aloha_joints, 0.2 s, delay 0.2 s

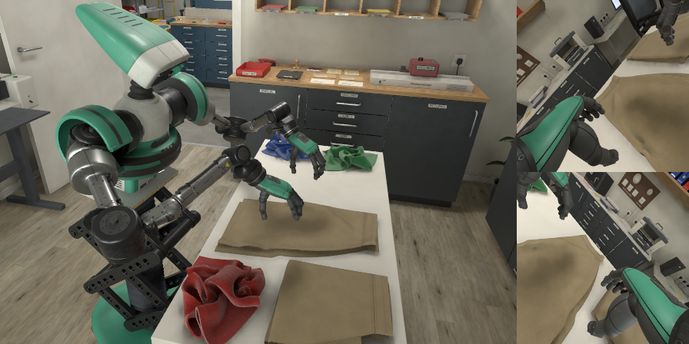R joints 76 41 -66 118 47 -75 43, 513 -33 925, 9 1 -100, 88 47 9, 69, tips 15 5 125, 21 89 126, 4 89 125, -12 90 122, -27 90 109. L joints 32 49 -12 125 44 -84 23, 511 236 923, 9 0 -100, -97 21 -9, 70, tips 15 -4 125, 21 -90 126, 4 -90 125, -13 -89 122, -28 -91 109. Torso joints 205. Base. Camera 775 -870 1520, -32 82 -47, 93 38 2
[0.551, 0.847, -0.215, 2.185, 0.770, -1.467, 0.397, 0.73, 0.015, -0.004, 0.125, 0.021, -0.090, 0.126, 0.004, -0.090, 0.125, -0.013, -0.089, 0.122, -0.028, -0.091, 0.109, 1.319, 0.708, -1.152, 2.058, 0.821, -1.311, 0.749, 0.72, 0.015, 0.005, 0.125, 0.021, 0.089, 0.126, 0.004, 0.089, 0.125, -0.012, 0.090, 0.122, -0.027, 0.090, 0.109, 0.205, 0.000, 0.000, 0.000]

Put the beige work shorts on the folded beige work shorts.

[0.523, 0.828, -0.255, 2.191, 0.704, -1.460, 0.442, 0.65, 0.015, -0.011, 0.125, 0.021, -0.086, 0.126, 0.004, -0.086, 0.125, -0.013, -0.088, 0.122, -0.027, -0.089, 0.110, 1.312, 0.668, -1.199, 2.010, 0.774, -1.292, 0.791, 0.67, 0.015, 0.011, 0.125, 0.021, 0.087, 0.126, 0.004, 0.085, 0.125, -0.012, 0.088, 0.122, -0.027, 0.089, 0.109, 0.205, 0.000, 0.000, 0.000]
